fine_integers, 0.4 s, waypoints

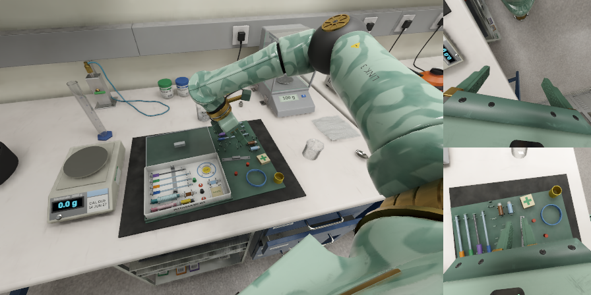R 476 -331 87, -29 -44 -85, -94 30 17, 19. L 341 382 238, 0 -1 -100, -57 82 0, 110. Base. Camera 149 -43 508, 57 -37 -73, -54 -84 0
47620,-33073,8702,15846,-20630,2416,1925,34145,38173,23753,9408,-29938,85,11000,0,0,0

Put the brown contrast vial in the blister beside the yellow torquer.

49376,-38914,6565,15867,-20503,2037,1925,34123,38189,23766,9407,-29936,72,11000,12,-13,5
